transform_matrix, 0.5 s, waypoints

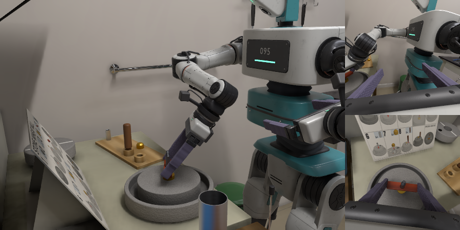R 519 53 106, 55 -25 -80, -42 -91 0, 96. L 247 236 264, -25 -95 -17, -93 19 30, 128. Base. Camera 808 795 476, -37 -89 -27, -92 39 -3
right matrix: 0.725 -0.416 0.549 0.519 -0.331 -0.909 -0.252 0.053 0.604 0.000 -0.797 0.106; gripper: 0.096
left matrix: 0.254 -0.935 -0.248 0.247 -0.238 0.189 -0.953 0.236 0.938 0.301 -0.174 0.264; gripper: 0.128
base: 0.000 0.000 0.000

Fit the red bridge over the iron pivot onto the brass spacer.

right matrix: 0.725 -0.415 0.550 0.519 -0.331 -0.910 -0.250 0.053 0.604 -0.001 -0.797 0.091; gripper: 0.112
